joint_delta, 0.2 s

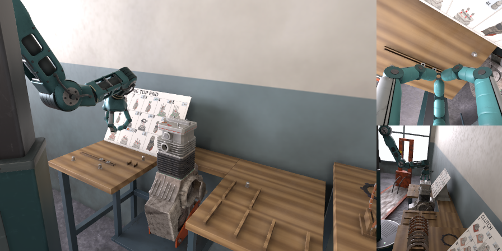R joints 50 22 81 41 -98 101, 409 -282 127, 0 0 -100, -81 -59 0, 10, tips 0 -14 137, 11 6 136, -11 7 136. Torso joints 762. Base. Camera -592 -230 485, 89 -33 -32, -34 -94 4

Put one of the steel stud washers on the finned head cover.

R559517546484510617497t500501499i498499499m502499499 B500500500
